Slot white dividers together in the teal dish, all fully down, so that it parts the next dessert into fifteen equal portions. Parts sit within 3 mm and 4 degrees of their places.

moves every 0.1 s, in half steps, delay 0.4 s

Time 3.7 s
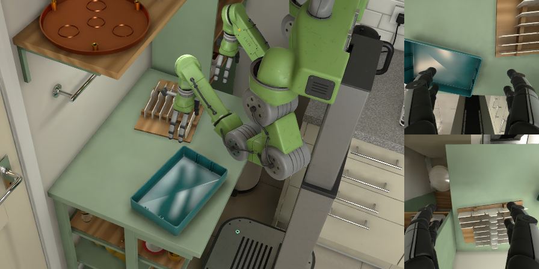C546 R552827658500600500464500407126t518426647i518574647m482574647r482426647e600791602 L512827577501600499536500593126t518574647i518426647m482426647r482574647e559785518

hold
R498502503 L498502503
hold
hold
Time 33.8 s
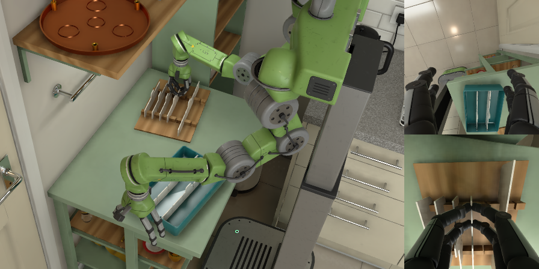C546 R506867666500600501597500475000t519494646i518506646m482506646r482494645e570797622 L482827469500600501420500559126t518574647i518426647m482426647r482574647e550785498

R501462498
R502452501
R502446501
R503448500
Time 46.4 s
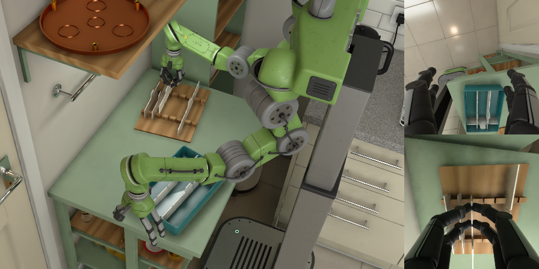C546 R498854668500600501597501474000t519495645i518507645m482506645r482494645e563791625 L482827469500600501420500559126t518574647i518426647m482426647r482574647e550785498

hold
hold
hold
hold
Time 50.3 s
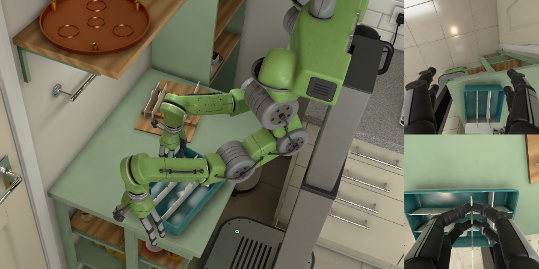C546 R503850556500600502555499584000t519495645i518507645m482506645r482494645e574795585 L482827468500600501420500559126t518574647i518426647m482426647r482574647e550785498

R498514499502500501500
R500520500
R500522500
R502522501
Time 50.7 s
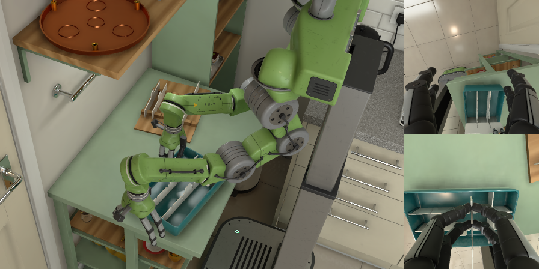C546 R503851556501600501555498584000t519495645i518507645m482506645r482494645e574795585 L482827468500600501420500559126t518574647i518426647m482426647r482574647e550785498

R502518501
R502516501
R502518501
R503522502
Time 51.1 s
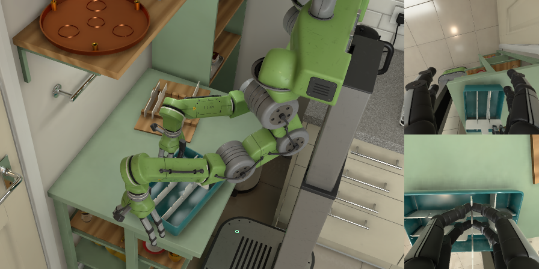C546 R503855556501600502555498584000t519495645i518507645m482506645r482494645e573796585 L482827468500600501420500559126t518574647i518426647m482426647r482574647e550785498

R503530502
R502530501
R502530501
R502528501
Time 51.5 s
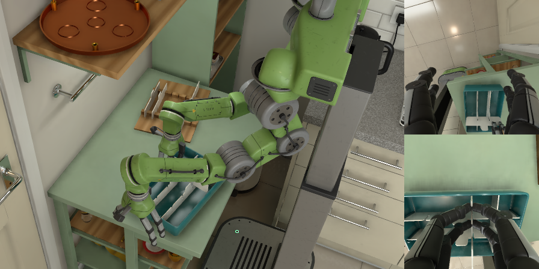C546 R503859556500600502555498584000t519495645i518507645m482506645r482494645e573797585 L482827468500600501420500559126t518574647i518426647m482426647r482574647e550785498

R502526501
R503518502
R502512501500500500500t500520489i500469480m500468479r500530481
R502502501t500507497i500488495m500488495r500511495
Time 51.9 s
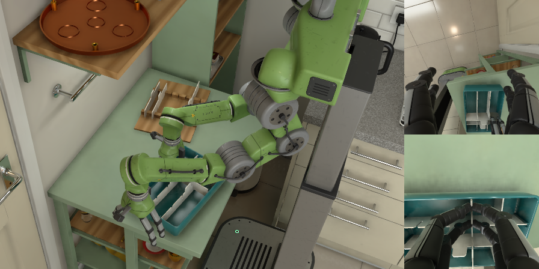C546 R503865556501600502555498584000t519494645i518507645m482506645r482494645e573799585 L482827468500600501420500559126t518574647i518426647m482426647r482574647e550785498

R502498501t500499500i500500501m500500501r500500501
Rt500499500i500501500m500501500r500499500
Rt500499499i500502499m500502499r500499499
Rt500499499i500501499m500501499r500499499
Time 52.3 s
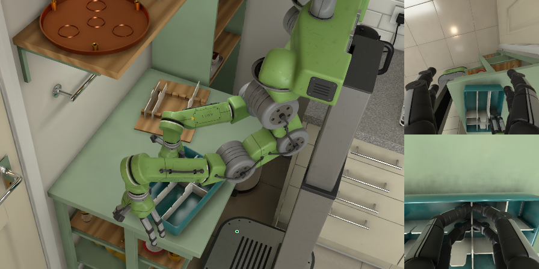C546 R503868556501600502555498584000t519494645i518507645m482507646r482494646e573800585 L482827468500600501420500559126t518574647i518426647m482426647r482574647e550785498

hold
hold
hold
R503498502
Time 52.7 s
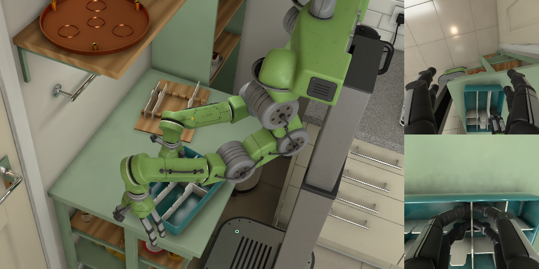C546 R503868556501600502555498584002t519491645i518510645m482509646r482491646e573800585 L482827468500600501420500559126t518574647i518426647m482426647r482574647e550785498

hold
hold
R502498501
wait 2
R502476501499500502500
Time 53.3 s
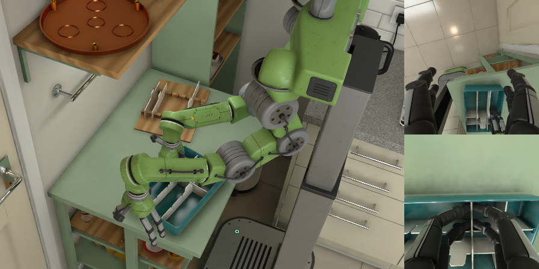C546 R503868556501600502555498584002t519491645i518510645m482509646r482491646e573800585 L482827468500600501420500559126t518574647i518426647m482426647r482574647e550785498

R502454504498500503500
R501442516498504503500
R501446536499510502500t500499500i500501500m500502500r500499500
R495466569500522500500t500498502i500502501r500498501
R491486598498530499500t500497502m500503501r500497501e506492529 Le498502499
R489498614498536499500t500498501i500502501
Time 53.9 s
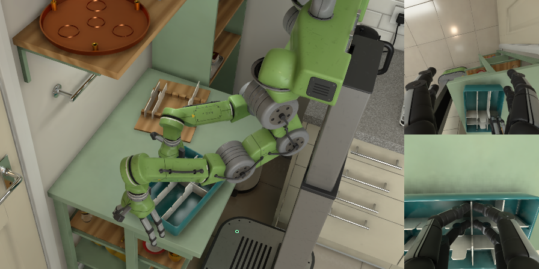C546 R503862556499600501555499584002t519491645i518510645m482509646r482491646e575799586 L482827468500600501420500559126t518574647i518426647m482426647r482574647e550785498

R488500616500536500500
R491500616503536500500t500499500
R489498614503536500500
R489498614502536501500
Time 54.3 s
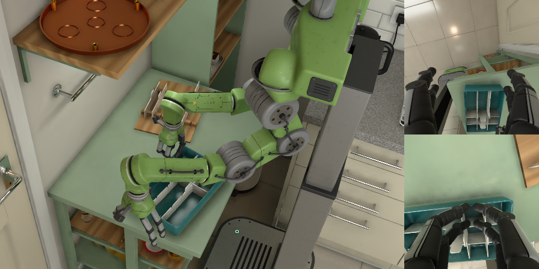C546 R501856572499600500568501573006t519489647i518511646m482511646r482489646e576797592 L482827468500600501420500559126t518574647i518426647m482426647r482574647e550785498

R488498616502536501500
R489498614500536500500
R489498614500536500500
R491498616503536500500
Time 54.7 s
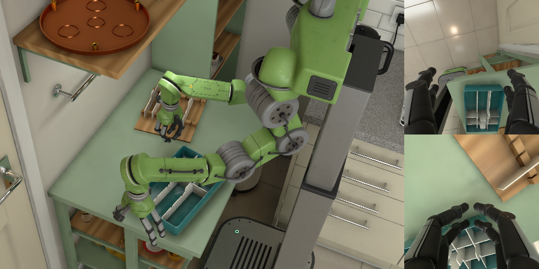C546 R498856595500600500585500553008t519488646i518512646m482512647r482488646e576798598 L482827468500600501420500559126t518574647i518426647m482426647r482574647e550785498

R491498616503536500500
R489498614502536501500
R489498614502536501500
R489498614502536501500
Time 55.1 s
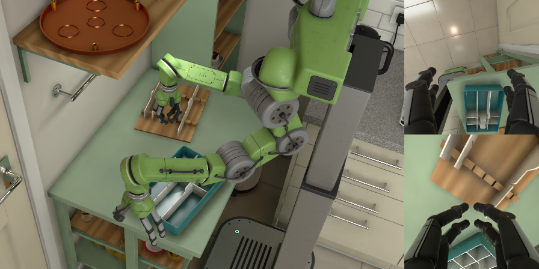C546 R496856619500600500595500530008t519488646i518512646m482512647r482488646e571796605 L482827468500600501420500559126t518574647i518426647m482426647r482574647e550785498

R489498614502536501500
R489496614502536501500
R488496609502534501500
R492496584502526501500
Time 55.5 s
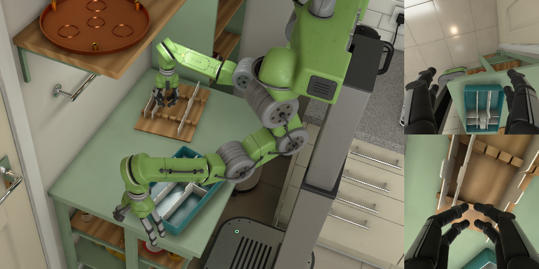C546 R493856643500600500600500504008t519488646i518512646m482512647r482488646e564793615 L482827468500600501420500559126t518574647i518426647m482426647r482574647e550785498

R496498552502516501500
R500498523502508501500
hold
hold
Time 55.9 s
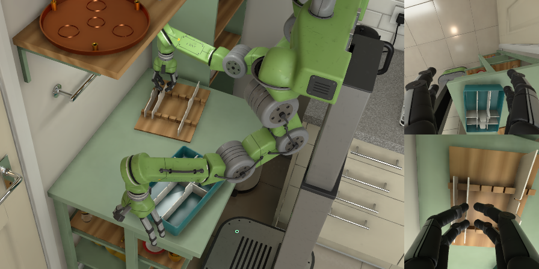C546 R491856666500600500598500480008t519488646i518512646m482512647r482488646e557787627 L482827469500600501420500559126t518574647i518426647m482426647r482574647e550785498

R501498498
R500500500
R503514500
R506528499498500499500
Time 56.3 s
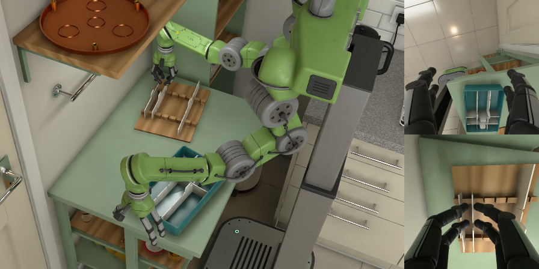C546 R490856670499600501597501474008t519488646i518512646m482512647r482488646e556786628 L482827468500600501420500559126t518574647i518426647m482426647r482574647e550785498

R507538498
R503538500
R503534500
R503524500t500503500i500498500m500497500r500502500
